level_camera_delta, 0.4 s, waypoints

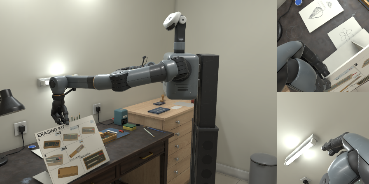R -117 229 1998, -74 16 -65, -63 13 76, 96, tips 17 -13 122, 29 106 123, 6 107 125, -18 107 121. L -383 437 1392, 47 80 -37, 63 -60 -49, 1, tips 17 -36 124, 24 -53 124, 6 -53 124, -14 -43 56. Base. Camera 696, 0 19 98, 100 0 0

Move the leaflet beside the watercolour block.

R500500500 L500502499500500500521t500511499i501487500m500484500r500501505 B500500500
